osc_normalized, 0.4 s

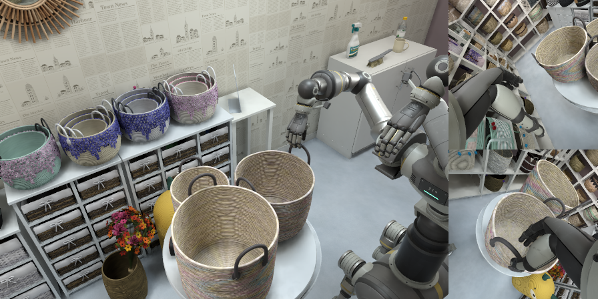R 359 -436 1142, -19 -2 -98, 90 39 -18, 32, tips 13 17 105, 18 61 106, 3 61 105, -10 62 102, -23 64 92. L 427 -62 1395, 0 0 -100, -100 0 0, 81, tips 13 10 103, 18 -89 104, 3 -89 105, -11 -90 102, -24 -88 86. Camera 1154 306 1935, -41 -67 -61, -84 54 -3

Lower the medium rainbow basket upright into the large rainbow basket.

[-0.009, -0.017, -0.390, -0.001, 0.008, -0.007, 0.35, 0.000, 0.003, -0.003, 0.000, 0.006, -0.003, 0.000, 0.012, -0.003, 0.000, 0.001, 0.000, 0.001, -0.023, 0.001, 0.000, 0.000, 0.000, 0.000, 0.000, 0.000, -1.00, 0.000, 0.000, 0.000, 0.000, 0.000, 0.000, 0.000, 0.000, 0.000, 0.000, 0.000, 0.000, 0.000, 0.000, 0.000]
